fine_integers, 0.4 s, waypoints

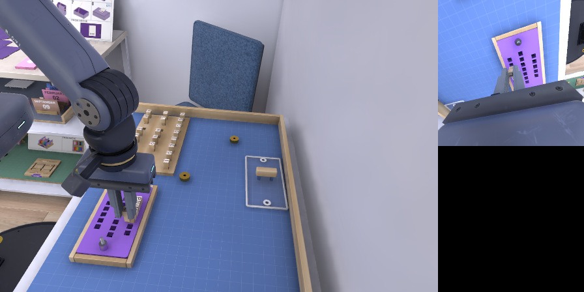R 512 -144 83, -1 0 -100, -100 0 1, 12. Base. Camera 689 -509 518, -4 80 -60, 100 8 5
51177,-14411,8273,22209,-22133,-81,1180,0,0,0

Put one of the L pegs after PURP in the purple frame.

51279,-14530,6506,22207,-22133,-76,0,-18,-1,2
